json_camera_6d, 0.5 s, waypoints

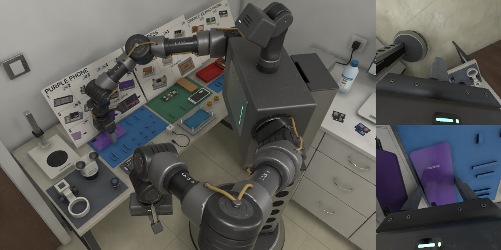R -371 46 1453, 0 66 75, 72 52 -46, 82. L -97 274 906, 0 66 75, -100 3 -3, 0. Base. Camera 1967, 0 -66 -75
{"right": {"position": [-0.371, 0.046, 1.453], "rotation": [0.693, -0.544, 0.473, 0.721, 0.523, -0.456], "gripper": 0.082}, "left": {"position": [-0.097, 0.274, 0.906], "rotation": [0.042, 0.752, -0.658, -0.999, 0.030, -0.029], "gripper": 0.000}, "base": [0.000, 0.000, 0.000]}

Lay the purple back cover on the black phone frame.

{"right": {"position": [-0.371, 0.048, 1.456], "rotation": [0.694, -0.542, 0.475, 0.720, 0.524, -0.454], "gripper": 0.067}, "left": {"position": [-0.096, 0.273, 0.906], "rotation": [0.042, 0.752, -0.658, -0.999, 0.030, -0.030], "gripper": 0.000}, "base": [0.000, 0.000, 0.000]}
